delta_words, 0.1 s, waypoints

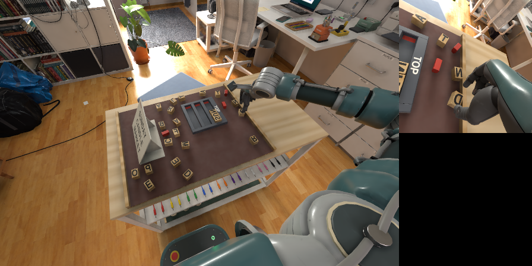R 188 488 498, -1 100 0, 1 0 100, 23, tips 15 20 124, 15 73 125, 6 43 74, -10 40 66, -21 39 59. Base. Camera 550, 0 81 58, 100 0 0

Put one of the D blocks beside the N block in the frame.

R down 24 near 2 tipaway 0 close 1t500501500i500498500m500500499r500500500l500500500 B500500500
